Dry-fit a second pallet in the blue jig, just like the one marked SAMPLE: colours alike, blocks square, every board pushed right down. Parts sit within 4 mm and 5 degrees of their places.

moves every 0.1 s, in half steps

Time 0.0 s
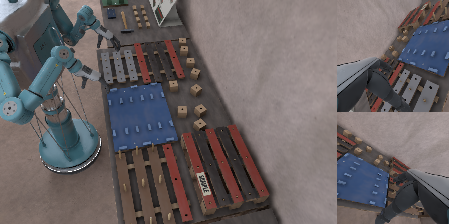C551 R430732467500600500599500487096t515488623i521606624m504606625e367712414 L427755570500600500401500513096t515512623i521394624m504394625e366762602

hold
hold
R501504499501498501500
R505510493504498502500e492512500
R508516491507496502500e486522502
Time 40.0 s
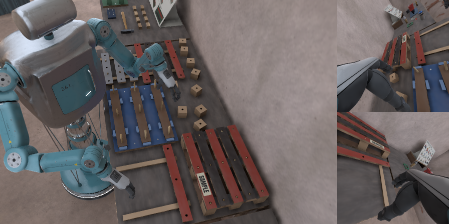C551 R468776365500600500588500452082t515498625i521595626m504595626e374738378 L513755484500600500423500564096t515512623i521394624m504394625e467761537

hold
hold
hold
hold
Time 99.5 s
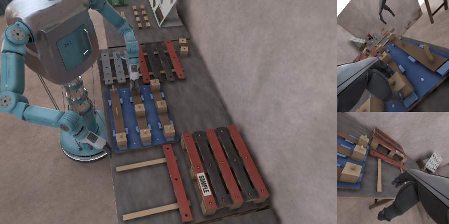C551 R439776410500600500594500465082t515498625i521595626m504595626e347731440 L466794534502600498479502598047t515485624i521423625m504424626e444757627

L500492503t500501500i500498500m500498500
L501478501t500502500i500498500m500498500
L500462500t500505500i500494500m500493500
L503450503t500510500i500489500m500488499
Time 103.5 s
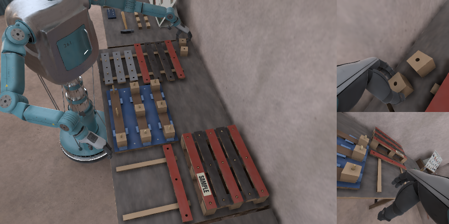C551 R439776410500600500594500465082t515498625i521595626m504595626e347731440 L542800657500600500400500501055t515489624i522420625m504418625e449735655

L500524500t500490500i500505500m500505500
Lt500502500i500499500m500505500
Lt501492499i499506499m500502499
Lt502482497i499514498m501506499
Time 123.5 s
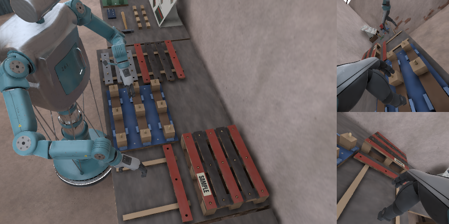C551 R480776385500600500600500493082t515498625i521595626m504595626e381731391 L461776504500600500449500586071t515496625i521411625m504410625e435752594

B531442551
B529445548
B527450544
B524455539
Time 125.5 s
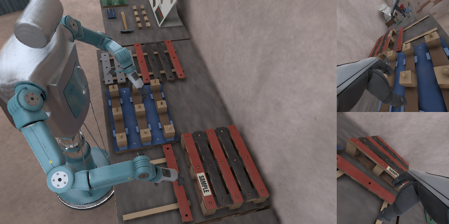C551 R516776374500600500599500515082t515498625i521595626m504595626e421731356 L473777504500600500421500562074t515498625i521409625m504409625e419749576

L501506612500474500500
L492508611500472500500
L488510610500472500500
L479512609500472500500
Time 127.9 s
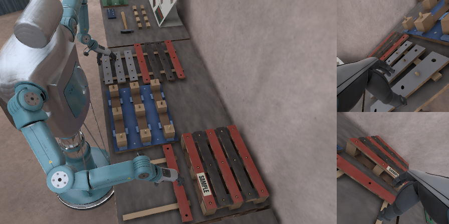C551 R516776374500600500599500515082t515498625i521595626m504595626e421731356 L417797585500600501403500476074t515498625i521409625m504409625e391682605

hold
L500530500499500501500t500495500i500506500m500506500
L500558500t500490500i500511500m500511500
L500552500t500489500i500512500m500512500
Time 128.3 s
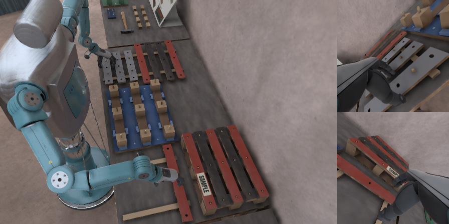C551 R516776374500600500599500515082t515498625i521595626m504595626e421731356 L417805585500600500403500476060t515492625i521417625m504416625e391688606

L500526500t500490500i500512500m500512500
L500508500t500490500i500505500m500505500
Lt500503500i500505500m500505500
Lt501498499m500502499
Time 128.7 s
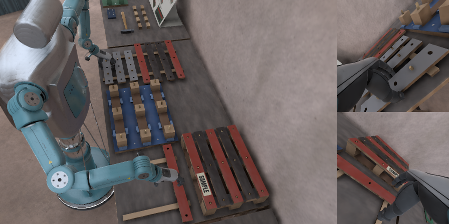C551 R516776374500600500599500515082t515498625i521595626m504595626e421731356 L417806585500600500403500476048t515486625i521424626m504423625e392692606

Lt501486498i499510498m500505499
Lt502473495i499514497m500506498
Lt502472494i499516496m500507498
Lt502472494i500519496m500510498
Lt502473494i500518496e487498501
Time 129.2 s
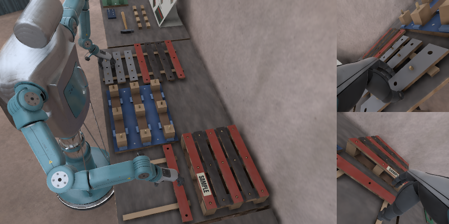C551 R516776374500600500599500515082t515498625i521595626m504595626e421731356 L417806585500600500403500476044t515485624i521426625m504425625e392692606

Lt502474495
Lt502476495i499516496m500509498e482500500
Lt502478496i499515497m500508498
Lt501479496i499513497m500507498e483504499
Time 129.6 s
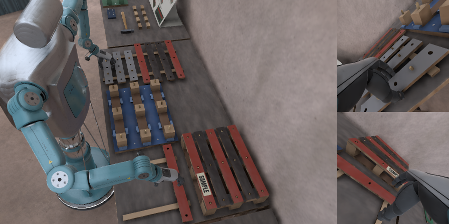C551 R516776374500600500599500515082t515498625i521595626m504595626e421731356 L417806585500600500403500476044t515485624i521426625m504426625e388692606

Lt501481497
L500500500500498500500i499512498e484498501
L499498501t501482497
Lm500506499
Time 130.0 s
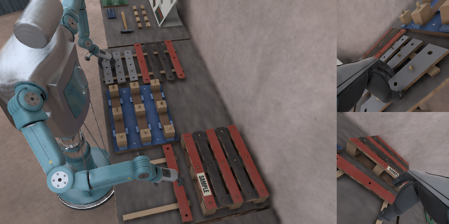C551 R516776374500600500599500515082t515498625i521595626m504595626e421731356 L417806585500600500403500475045t515486624i521426625m504426625e386692606

L500496500i500512498
L501482499
L503460497500502500500t501483497
L518436490500506500500
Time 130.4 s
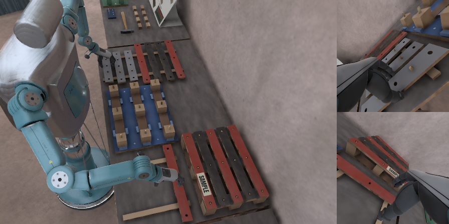C551 R516776374500600500599500515082t515498625i521595626m504595626e421731356 L418801585500600500403500476045t515486624i521426626m504425626e383688606

L538420477500512500500
L557418462500520500500
L571424453500524500500
L578436446499526499500
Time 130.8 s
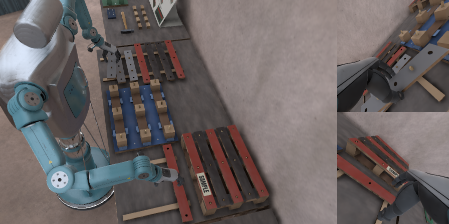C551 R516776374500600500599500515082t515498625i521595626m504595626e421731356 L430784577499600500400499490045t515486624i521426626m504426626e380676603

L583448440499528499500t501481497
L586460434500530500500
L586472429500530500500
L585482424499532499500
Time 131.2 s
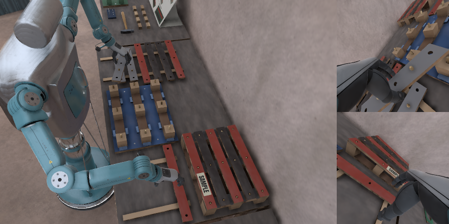C551 R516776374500600500599500515082t515498625i521595626m504595626e421731356 L447777562499600500401499512045t515486624i521426626m504426626e389675603

L584490420500532497500
L580496415500532497500
L577498412499532499500
L573496411499532499500
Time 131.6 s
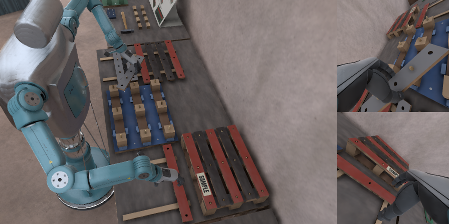C551 R516776374500600500599500515082t515498625i521595626m504595626e421731356 L464777544499600500406499534045t515486624i521426626m504426626e398696606

L568496408499532499500
L562496402499532499500
L557496396500534497500
L550496394501534499500
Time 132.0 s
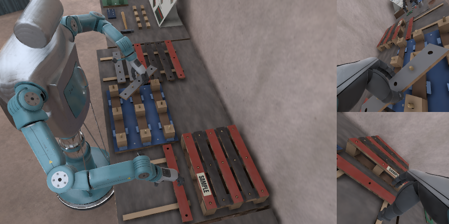C551 R516776374500600500599500515082t515498625i521595626m504595626e421731356 L475776526499600500415500553045t515486624i521426626m504426626e408729596

L546498392500532500500
L540498392499532499500
L536498390499532499500
L531498390499532499500
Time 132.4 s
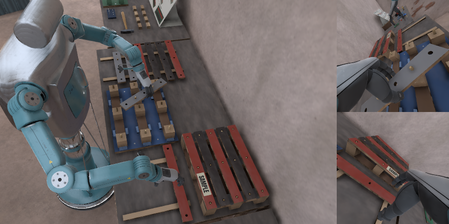C551 R516776374500600500599500515082t515498625i521595626m504595626e421731356 L484776500499600500432499573045t515486624i521426626m504426626e426742579

L526498388499532499500
L521496388499532499500
L517496386500530500500
L511498386500530500500
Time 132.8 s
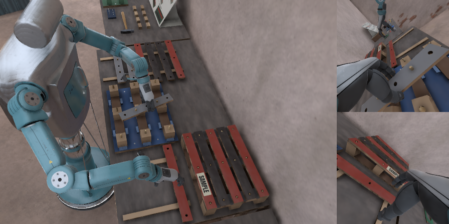C551 R516776374500600500599500515082t515498625i521595626m504595626e421731356 L488775477499600501451499587045t515486624i521426626m504426626e439744560

L507500387499532499500
L504504390499530499500
L500512395499528499500e533484414
L499520418499522499500e524484436
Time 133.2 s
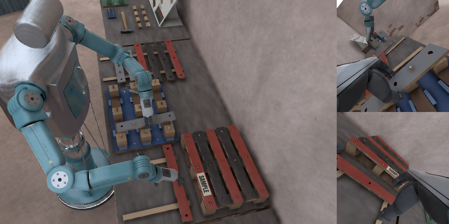C551 R516776374500600500599500515082t515498625i521595626m504595626e421731356 L488777454500600500471500596045t515486624i521426626m504426626e448742540

L499528450499514499500
L498526477500506500500
L499516493
hold
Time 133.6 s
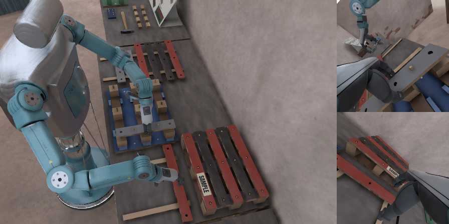C551 R516776374500600500599500515082t515498625i521595626m504595626e421731356 L488782449500600501475499597045t515486624i521426626m504426626e449742534

hold
hold
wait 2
L500502500497502500500
L497506500
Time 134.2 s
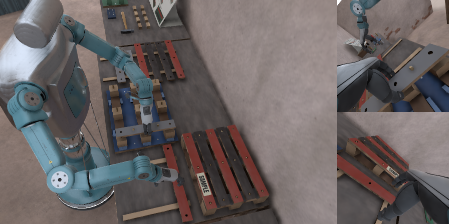C551 R516776374500600500599500515082t515498625i521595626m504595626e421731356 L488782449500600500475500597045t515486624i521426626m504426626e449742534

L497508500499502499500
L499510499
L499512499
L499512499
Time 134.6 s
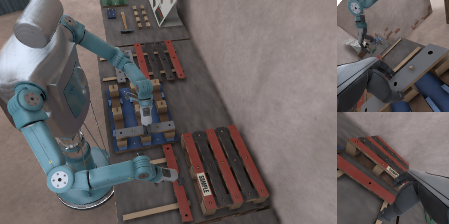C551 R516776374500600500599500515082t515498625i521595626m504595626e421731356 L488785449501600499476501597045t515486624i521426626m504426626e448743534

L500510500t501482498m500507498
L500510500
L500512500
L500512500
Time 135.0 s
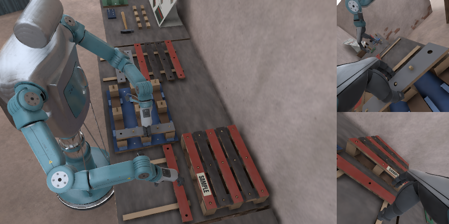C551 R516776374500600500599500515082t515498625i521595626m504595626e421731356 L488787449501600499476501597045t515486625i521426626m504426626e447744534

L500512500
L500512500
L500512500
L500510500t500483498i500511498
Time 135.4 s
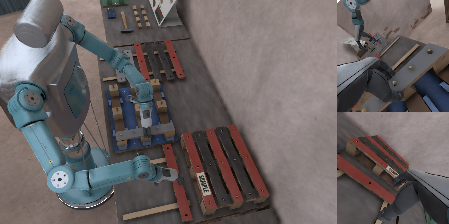C551 R516776374500600500599500515082t515498625i521595626m504595626e421731356 L488790449501600499476501597045t515486625i521426626m504426625e447745534

L500506500
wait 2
Lt500489499i500507499m500504499
Lt500498500i500501500m500501500
L500500500t500501500i500499500m500499500
L500496500t500501500i500498500m500498500
L500488500t500502500i500498500m500498500
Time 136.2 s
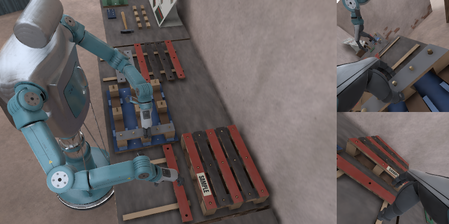C551 R516776374500600500599500515082t515498625i521595626m504595626e421731356 L488790449501600499476501597048t514488625i521425626m504425626e446745534

L500478500t500502500i500498500m500497500
L500466506500498500500t500506500i500491500m500492500
L499460514500494500500t500510500i500487500m500487500
L498462542500486500500i500488500m500488500
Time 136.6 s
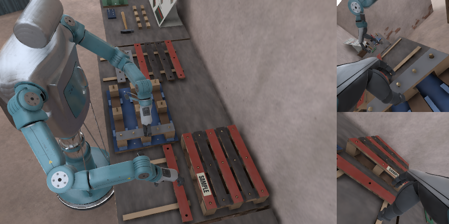C551 R516776374500600500599500515082t515498625i521595626m504595626e421731356 L488783450501600499474501597063t514494625i522416626m504416626e448743536

L494472572500480500500t501504499
L489484596500472500500
L485492607500468500500
L482498609501468501500
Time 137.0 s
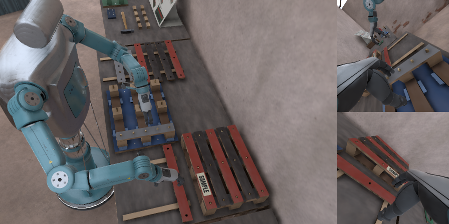C551 R516776374500600500599500515082t515498625i521595626m504595626e421731356 L486779466501600499459501591073t515497624i522409626m504409626e442745553

L481500611501468501500
L479500609501466501500
L477500609501466501500
L472500607500468500500
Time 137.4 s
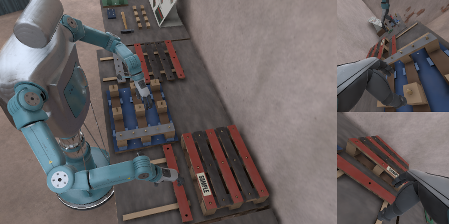C551 R516776374500600500599500515082t515498625i521595626m504595626e421731356 L482779492501600500436501577074t515498624i522409626m504409626e430744572

L471500606500468500500
L470502607501468501500
L468502606501466501500
L464500604501466501500
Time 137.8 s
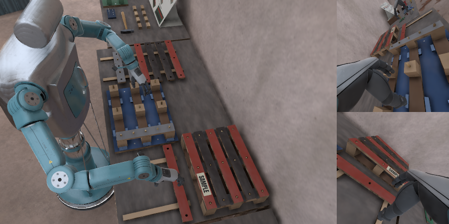C551 R516776374500600500599500515082t515498625i521595626m504595626e421731356 L475779515501600500420501559074t515498624i522409626m504409626e415737589

L461500604500466500500e429414571
L460502605500468500500
L456504604501468501500
L454508602501466501500
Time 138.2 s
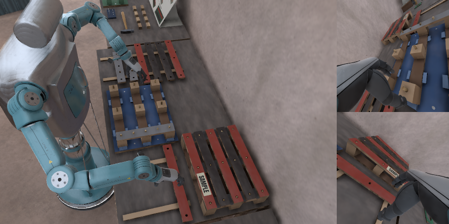C551 R516776374500600500599500515082t515498625i521595626m504595626e421731356 L467779537501600500408501538074t515498624i522409626m504409626e401716603

L452512599500466500500
L450516598499468501500
L448520595500468503500
L446524596501466501500
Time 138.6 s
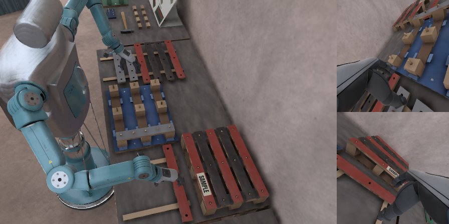C551 R516776374500600500599500515082t515498625i521595626m504595626e421731356 L457783557500600500401500516074t515498624i522409626m504409626e398687605

L445528595500466500500
L444530593500466500500
L442530589500468500500
L441532587500468500500
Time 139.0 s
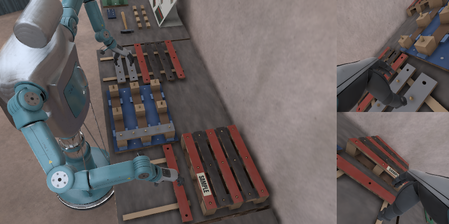C551 R516776374500600500599500515082t515498625i521595626m504595626e421731356 L445789577500600500400500492074t515498624i522409626m504409626e393680604

L444534579500470500500
L457536557500478500500
L474534534501488501500
L489522515501494501500
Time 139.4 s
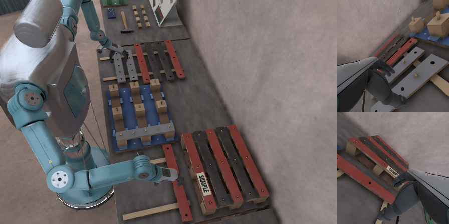C551 R516776374500600500599500515082t515498625i521595626m504595626e421731356 L436796589500600500403500476074t515498624i522409626m504409626e391682605

hold
hold
hold
L500532500t500494501m500503500
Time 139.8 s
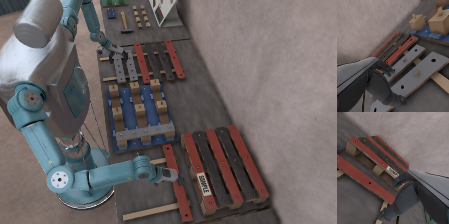C551 R516776374500600500599500515082t515498625i521595626m504595626e421731356 L436797590500600500403500475074t515498624i522409626m504409626e391683605

L501560499t500489501i500506500m500508500
L500552497t500486500i500510499m500512499
L500526500i500510500m500512500
Lt500491500i500510500m500511500
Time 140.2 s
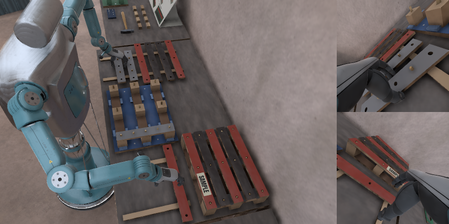C551 R516776374500600500599500515082t515498625i521595626m504595626e421731356 L436806590500600500403500475051t515485624i522418625m504420625e392692606

Lt500504500i500505500m500505500
Li500505500m500499500
Lt500494499m500502499
Lt501482497i499510498m500506498
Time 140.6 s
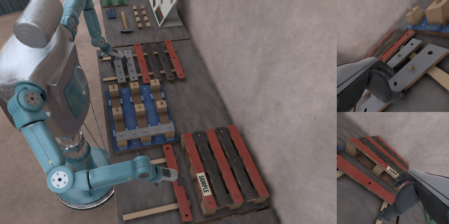C551 R516776374500600500599500515082t515498625i521595626m504595626e421731356 L436806590500600500403500475049t515487624i522424626m504423626e393693606

L500498500500502500500t502472494i499515496m500510497
Lt502473494i499518496
L501496501t502473494i499519496m501511498
L500492500i500518496
